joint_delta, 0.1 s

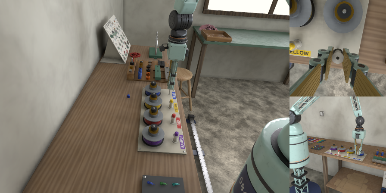R joints 68 48 115 0 17 -68, 292 -644 82, 0 0 -100, 0 -100 0, 23. Torso joints 228. Base. Camera 435 312 610, 0 -84 -55, -100 -4 6

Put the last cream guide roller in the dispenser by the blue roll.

R500504500500496500490 B500500500
